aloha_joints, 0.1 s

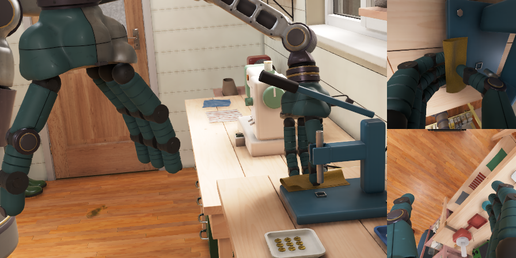R joints -23 49 -2 80 -20 60 -57, 739 60 1153, 0 0 -100, 0 100 0, 202, tips 0 -119 232, 37 116 235, 0 116 235, -37 116 235. L joints 85 58 54 77 -49 51 115, 555 762 903, 25 -19 -95, 77 -56 31, 22, tips 0 27 230, 37 -20 234, 0 -23 234, -37 -20 234. Torso joints 227. Camera 1432 -289 1411, -76 59 -26, 63 77 -8
[1.476, 1.017, 0.935, 1.344, -0.859, 0.891, 2.014, 0.11, 0.000, 0.027, 0.230, 0.037, -0.020, 0.234, 0.000, -0.023, 0.234, -0.037, -0.020, 0.234, -0.404, 0.852, -0.035, 1.395, -0.343, 1.054, -0.996, 1.00, 0.000, -0.119, 0.232, 0.037, 0.116, 0.235, 0.000, 0.116, 0.235, -0.037, 0.116, 0.235, 0.227]

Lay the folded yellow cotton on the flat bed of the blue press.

[1.509, 1.016, 0.957, 1.356, -0.840, 0.884, 1.983, 0.12, 0.000, 0.029, 0.232, 0.037, -0.020, 0.235, 0.000, -0.024, 0.234, -0.037, -0.020, 0.235, -0.405, 0.850, -0.036, 1.397, -0.344, 1.053, -0.996, 1.00, 0.000, -0.119, 0.232, 0.037, 0.116, 0.235, 0.000, 0.116, 0.235, -0.037, 0.116, 0.235, 0.227]
